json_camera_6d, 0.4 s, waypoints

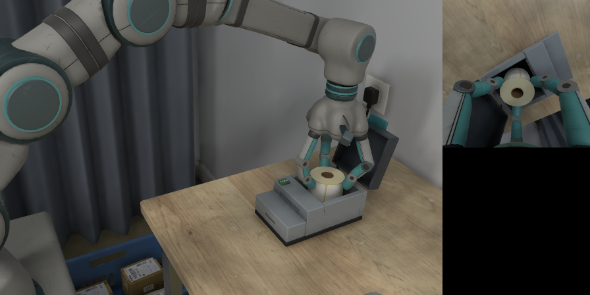R 224 60 1025, -3 88 47, -84 -27 47, 64, tips 0 -39 178, 37 22 178, -37 23 178. Camera 668, 0 -86 -51
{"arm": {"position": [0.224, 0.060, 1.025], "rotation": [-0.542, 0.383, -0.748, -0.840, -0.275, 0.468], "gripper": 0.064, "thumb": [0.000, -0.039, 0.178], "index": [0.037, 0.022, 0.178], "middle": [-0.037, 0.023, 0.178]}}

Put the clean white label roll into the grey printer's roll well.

{"arm": {"position": [0.224, 0.060, 1.026], "rotation": [-0.542, 0.386, -0.746, -0.840, -0.270, 0.471], "gripper": 0.049, "thumb": [0.000, -0.019, 0.170], "index": [0.010, 0.008, 0.166], "middle": [-0.008, 0.008, 0.166]}}
